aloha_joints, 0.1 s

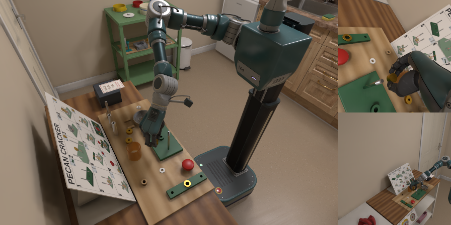R joints 105 24 -120 104 -120 39 -119, 547 58 98, 2 0 -100, 79 61 2, 17, tips 15 29 124, 24 61 125, 6 62 125, -9 41 57, -21 40 52. Torso joints 721. Base. Camera 728 528 746, -32 -64 -70, -90 44 2
[1.824, 0.423, -2.095, 1.819, -2.090, 0.673, -2.074, 0.18, 0.015, 0.029, 0.124, 0.024, 0.061, 0.125, 0.006, 0.062, 0.125, -0.009, 0.041, 0.057, -0.021, 0.040, 0.052, 0.721, 0.000, 0.000, 0.000]

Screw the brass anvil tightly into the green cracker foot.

[1.884, 0.564, -2.164, 1.953, -2.026, 0.560, -2.285, 0.02, 0.016, 0.039, 0.121, 0.023, 0.057, 0.124, 0.006, 0.057, 0.123, -0.010, 0.042, 0.056, -0.021, 0.041, 0.051, 0.720, 0.000, 0.000, 0.000]
